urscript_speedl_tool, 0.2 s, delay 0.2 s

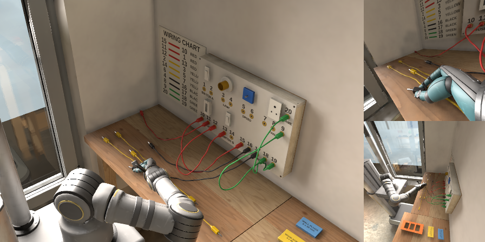R -165 983 1109, -71 59 38, 47 0 88, 1, tips 14 28 105, 14 47 106, 5 37 61. Base. Camera 993, 0 57 82, 100 0 0

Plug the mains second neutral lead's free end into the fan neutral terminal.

speedl(in_tool([0.056, 0.004, -0.074, -0.07, -0.03, 0.07]), a=5)
rq_move(255)
set_thumb([-0.001, -0.009, 0.006])
set_index([0.000, 0.006, 0.008])
set_middle([0.000, 0.000, -0.005])
set_base([0.000, 0.000, 0.00])
